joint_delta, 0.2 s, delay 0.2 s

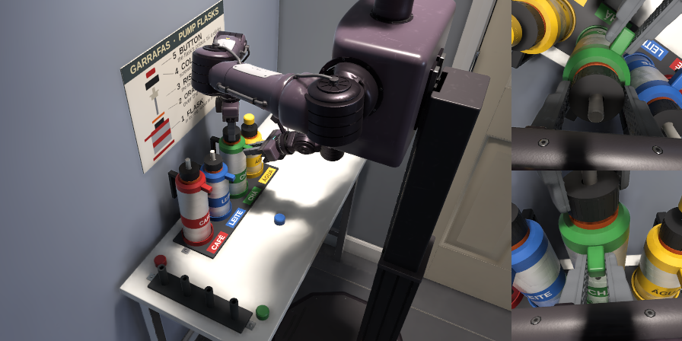R joints -1 33 -71 107 61 -32 20, 420 -98 207, 87 2 -49, 3 -100 0, 17. L joints 84 -10 -107 59 -73 3 9, 480 -98 258, 0 0 -100, -47 88 0, 53. Torso joints 939. Base. Camera -117 863 1111, 35 -65 -67, -88 -47 0

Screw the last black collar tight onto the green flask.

R500501500501498500501483 L535490441520542550213490 B500500500
